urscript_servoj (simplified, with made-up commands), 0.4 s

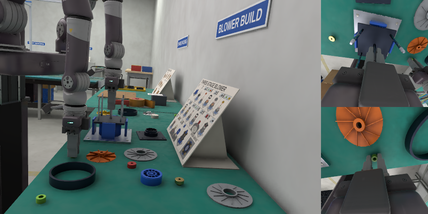R joints 2 29 66 87 8 -2 -27, 319 -197 19, -1 0 -100, 29 -96 0, 19. L joints -26 30 28 115 0 7 42, 334 55 127, 0 0 -100, 28 -96 0, 10. Torso joints 801. Base. Camera 714 -868 326, -18 97 -18, 97 20 9
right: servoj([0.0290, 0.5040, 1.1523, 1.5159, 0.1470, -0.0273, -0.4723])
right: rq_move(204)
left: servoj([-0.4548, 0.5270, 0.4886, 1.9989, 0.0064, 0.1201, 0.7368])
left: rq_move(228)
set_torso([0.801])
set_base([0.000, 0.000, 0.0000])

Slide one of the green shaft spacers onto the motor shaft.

right: servoj([0.0278, 0.5148, 1.1390, 1.5245, 0.1549, -0.0331, -0.4795])
right: rq_move(255)
left: servoj([-0.4569, 0.5295, 0.4863, 1.9956, -0.0019, 0.1269, 0.7468])
left: rq_move(255)
set_base([0.000, 0.000, -0.0005])
